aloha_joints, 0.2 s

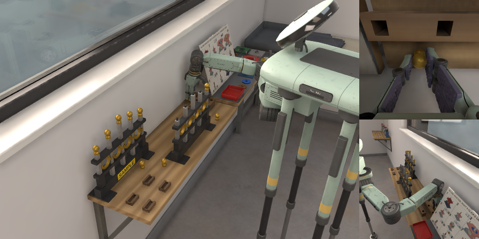R joints 58 91 -82 95 -92 91 -158, 786 -90 36, 13 3 -99, -26 97 -1, 23. Torso joints 582. Base. Camera -439 1330 1096, 57 -62 -55, -74 -68 0
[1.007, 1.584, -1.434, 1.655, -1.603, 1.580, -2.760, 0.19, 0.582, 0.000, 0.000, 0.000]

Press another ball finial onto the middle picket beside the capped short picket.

[1.007, 1.583, -1.434, 1.654, -1.603, 1.581, -2.760, 0.00, 0.582, 0.000, 0.000, 0.000]
